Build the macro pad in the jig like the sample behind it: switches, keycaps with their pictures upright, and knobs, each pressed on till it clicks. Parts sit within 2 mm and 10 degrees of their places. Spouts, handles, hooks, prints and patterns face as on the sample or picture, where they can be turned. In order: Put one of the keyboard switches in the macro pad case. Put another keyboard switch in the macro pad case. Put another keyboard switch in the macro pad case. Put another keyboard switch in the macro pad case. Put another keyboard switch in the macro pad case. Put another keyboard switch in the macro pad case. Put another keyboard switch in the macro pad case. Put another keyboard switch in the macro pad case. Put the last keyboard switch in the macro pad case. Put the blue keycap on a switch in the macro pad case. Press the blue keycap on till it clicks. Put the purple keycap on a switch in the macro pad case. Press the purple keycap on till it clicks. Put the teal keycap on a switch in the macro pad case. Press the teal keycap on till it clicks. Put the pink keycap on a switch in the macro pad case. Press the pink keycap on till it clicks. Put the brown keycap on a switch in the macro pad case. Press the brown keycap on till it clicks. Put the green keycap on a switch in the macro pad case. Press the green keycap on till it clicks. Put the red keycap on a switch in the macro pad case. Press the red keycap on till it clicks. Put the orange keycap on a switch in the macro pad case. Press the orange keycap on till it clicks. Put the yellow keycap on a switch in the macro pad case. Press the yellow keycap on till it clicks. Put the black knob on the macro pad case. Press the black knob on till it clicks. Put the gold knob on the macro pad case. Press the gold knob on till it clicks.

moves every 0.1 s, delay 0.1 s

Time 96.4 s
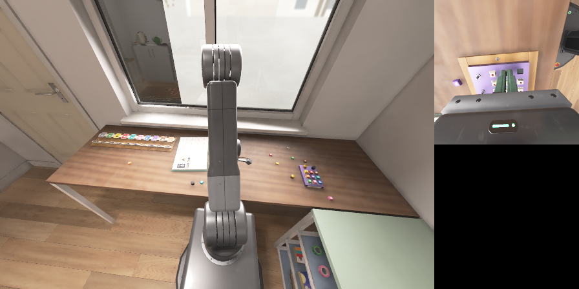C544 R517680366500600500491500400003e502531350

R500501499500500500516
hold
hold
hold
R500498500
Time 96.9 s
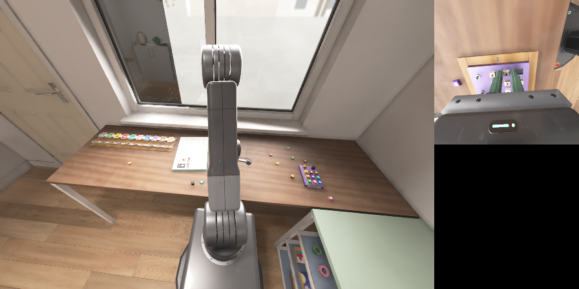C544 R517680365500600500491500400019e502531351

R500493500
R503488501
R507483503
R516484508
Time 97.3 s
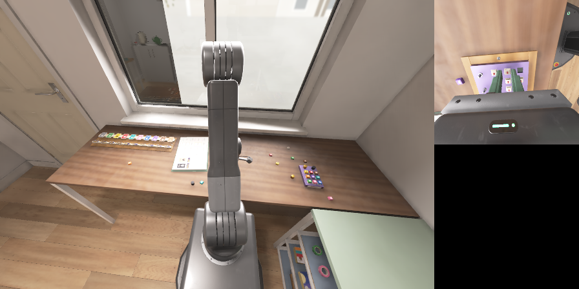C544 R518677366500600500491500400019e502529348

R528489515
R537495521
R543498524
R546500526
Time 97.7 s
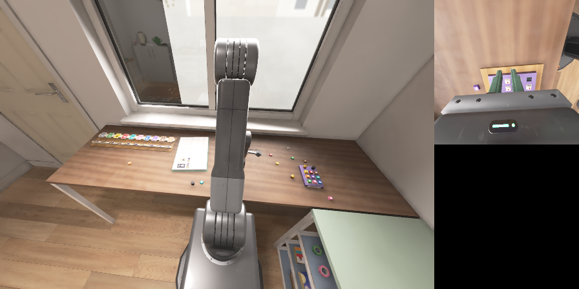C544 R532672374500600500491500400019e511527345

R547500526
R547500526
R546499526
R546499526
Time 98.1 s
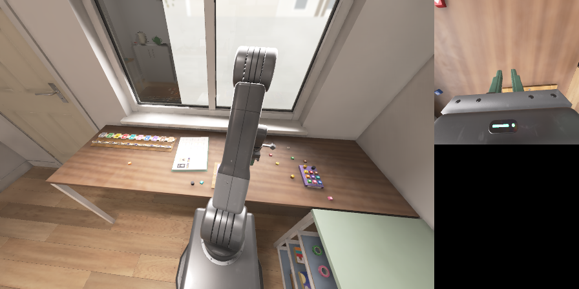C544 R553673386500600500491500400019e523532349

R546500526
R546500526
R546499526
R546499526
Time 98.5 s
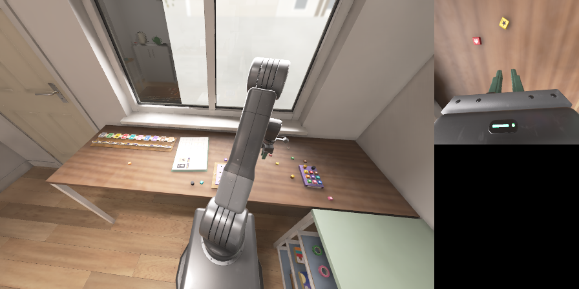C544 R576673399500600500491500400019e538542355

R546499526
R546499526
R546500526
R546500525
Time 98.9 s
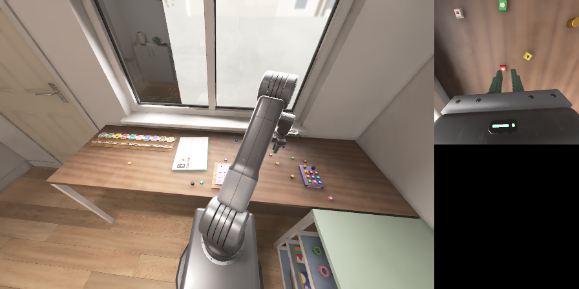C544 R594673410500600500491500400019e546550359

R546499526
R544499526
R542499524
R536499520
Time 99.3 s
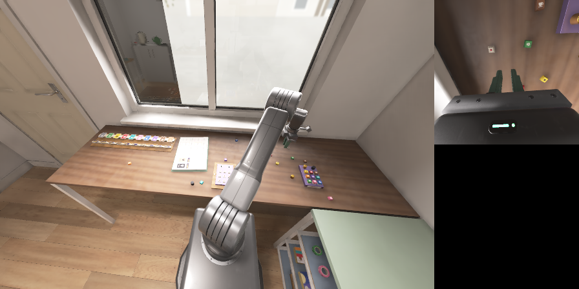C544 R614673421500600499491499400019e556565364

R526499515
R515498509
R506498504
hold
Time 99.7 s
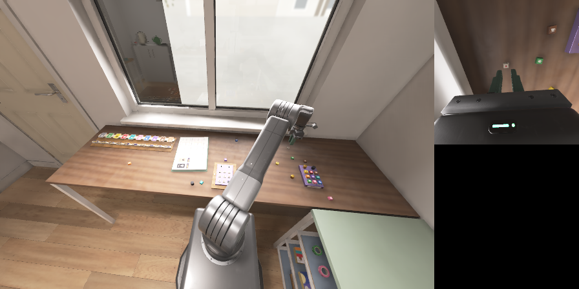C544 R625673427500600500491500400019e563578367

hold
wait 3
R498498499
hold
hold
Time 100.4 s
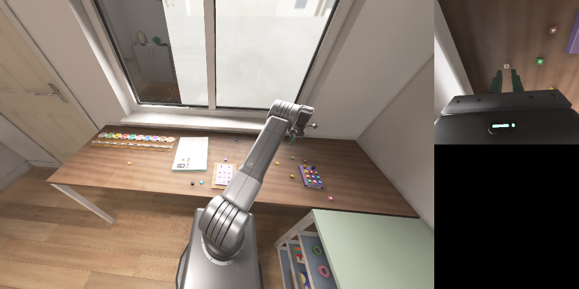C544 R625672427500600500491500400019e563579367

hold
R499504499
R500509499
R500512499
R500513499500501500500
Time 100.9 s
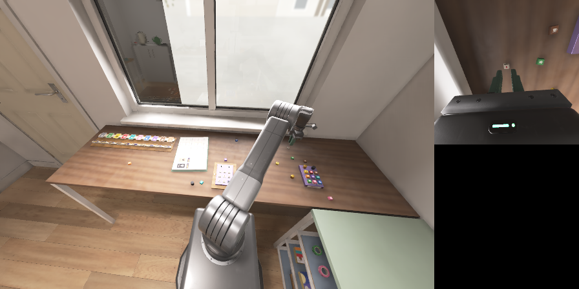C544 R625675427500600500491500400019e563580368

R500515498
R500515499
R500510499
R499505499
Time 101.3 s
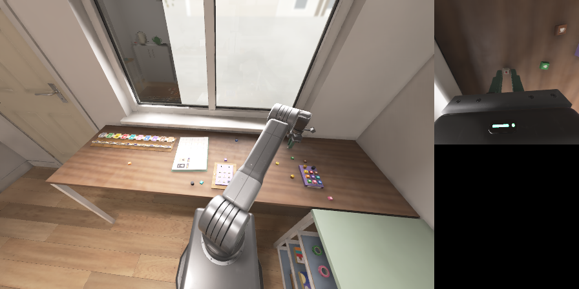C544 R625681427500600500490500400019e564584369

R499501499
hold
hold
R499498500501500500481
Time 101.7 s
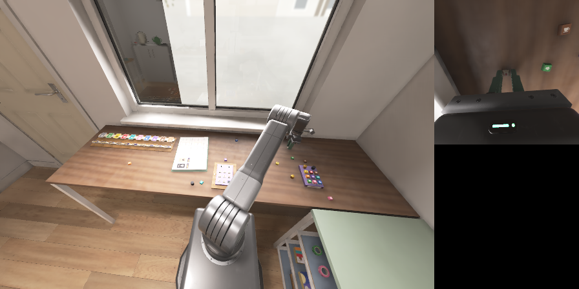C544 R625683427500600500490500400019e564585369

hold
R500499499
hold
R499499499
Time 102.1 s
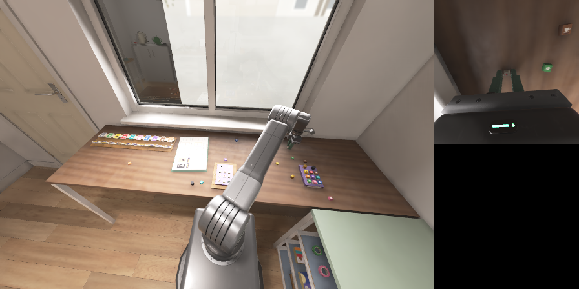C544 R625683427500600501490501400019e564585369

hold
hold
hold
R499497499
R499493499
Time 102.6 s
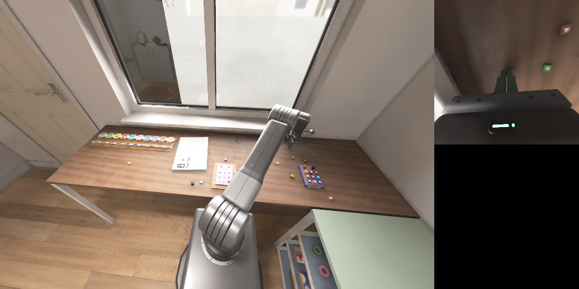C544 R625683427500600501490501400003e564584369

R495485496
R488478492
R478474486
R466475479
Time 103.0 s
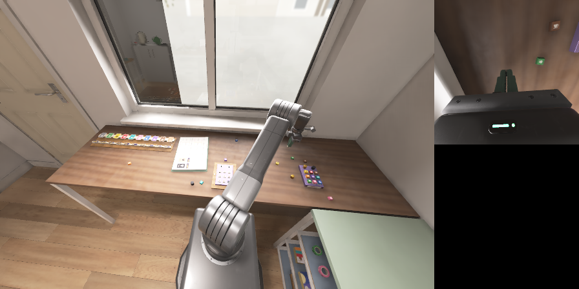C544 R622676425500600501490501400003e562578367

R458481473
R455489471
R454496470
R453499470
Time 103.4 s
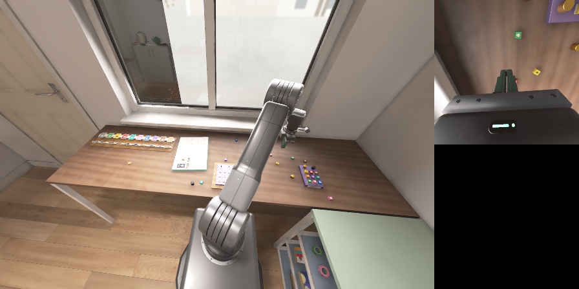C544 R604669413500600501490501400003e553557361

R453499470
R453499470
R453499470
R453499470
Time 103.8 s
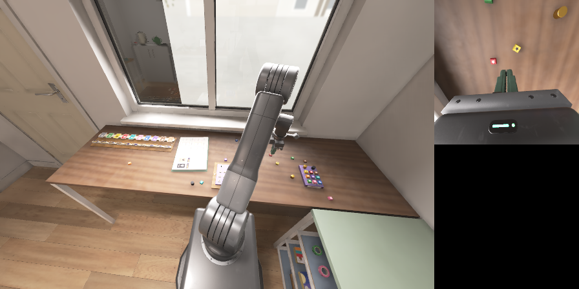C544 R583670400500600501490501400003e542543354

R453499470
R454499470
R454499470
R453499470
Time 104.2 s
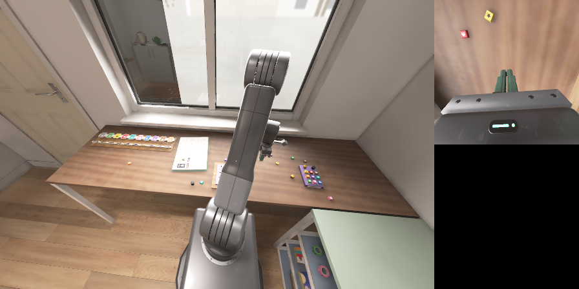C544 R563669387500600501490501400003e531534349

R453499470
R454499470
R454500470499499501500
R454500470
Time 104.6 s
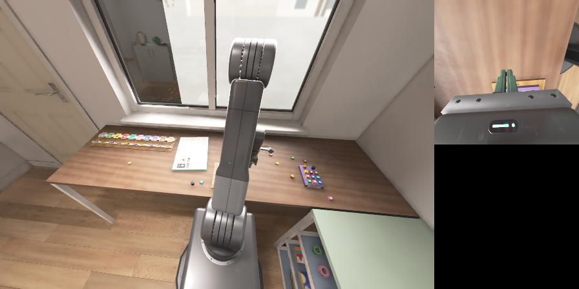C544 R542669374500600501491501400003e520527343

R455500471
R457501472
R464504476
R473507482
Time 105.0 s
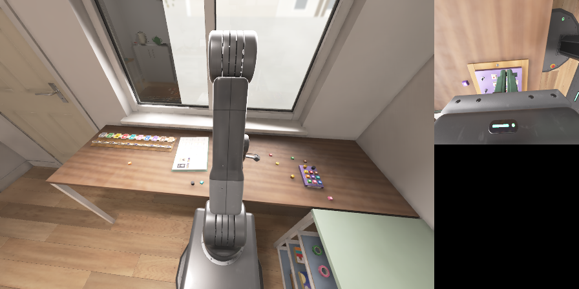C544 R523670361500600500491500400003e508523339

R484508489
R493507496
R499505499500500500500
hold
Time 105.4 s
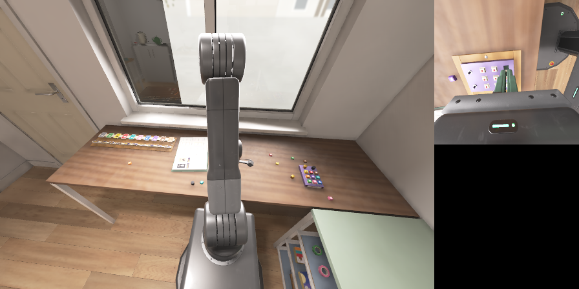C544 R517673357500600500491500400003e502525340

hold
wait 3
R501500500
hold
hold
